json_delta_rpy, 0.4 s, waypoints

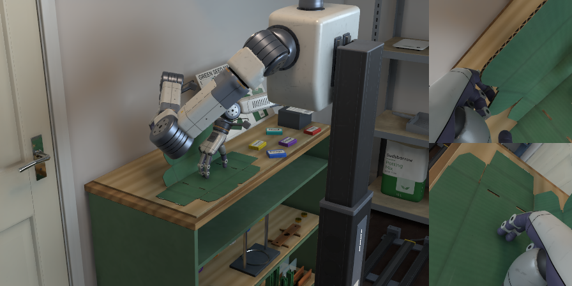R 398 -25 29, -3 -6 -100, 18 98 -7, 85, tips 15 -4 124, 24 97 125, 6 96 125, -10 40 66, -22 39 59. L 476 122 166, -36 7 -93, -92 16 36, 26, tips 16 -19 106, 16 -75 107, 6 -44 74, -10 -41 66, -21 -39 60. Base. Camera -678 1542 903, 53 -76 -38, -82 -57 0

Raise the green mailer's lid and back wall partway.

{"right": {"position": {"x": -0.1, "y": -1.0, "z": -12.5}, "rotation": {"roll": -2.4, "pitch": 1.4, "yaw": 0.0}, "grip": 0.98, "thumb": {"thumb_x": 0.2, "thumb_y": 0.5, "thumb_z": -0.1}, "index": {"index_x": -0.3, "index_y": 0.4, "index_z": 0.5}, "middle": {"middle_x": -0.7, "middle_y": 17.0, "middle_z": 0.0}, "ring": {"ring_x": -0.1, "ring_y": 0.3, "ring_z": 0.1}, "little": {"little_x": 0.1, "little_y": 0.1, "little_z": 0.0}}, "left": {"position": {"x": 0.7, "y": 0.6, "z": -2.8}, "rotation": {"roll": -0.2, "pitch": 0.5, "yaw": 0.0}, "grip": 0.26, "thumb": {"thumb_x": -0.1, "thumb_y": 0.0, "thumb_z": 0.0}, "index": {"index_x": 0.8, "index_y": 2.3, "index_z": -0.5}, "middle": {"middle_x": 0.0, "middle_y": 0.1, "middle_z": 0.0}, "ring": {"ring_x": -0.1, "ring_y": 0.1, "ring_z": -0.8}, "little": {"little_x": 0.3, "little_y": 0.0, "little_z": 0.1}}, "base": {"forward": -0.1, "left": -0.1, "turn_left": 0.0}}
